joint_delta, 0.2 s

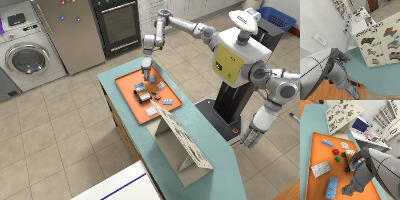R joints 57 82 -47 128 88 -56 12, 568 -259 106, 0 0 -100, 66 75 0, 84, tips 10 1 134, 25 101 135, 7 101 135, -11 43 71. L joints 53 131 -32 139 98 -67 67, 424 460 291, 0 0 -100, -91 -42 0, 104, tips 9 10 133, 25 -112 135, 6 -113 135, -11 -113 131. Torso joints 606. Base. Camera 977 633 1089, -25 -55 -79, -88 47 -5

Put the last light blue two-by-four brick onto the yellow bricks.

R470527520488620512304499t500501500i500500500m500500500r500500500 L499499501500499499501500 B500500500
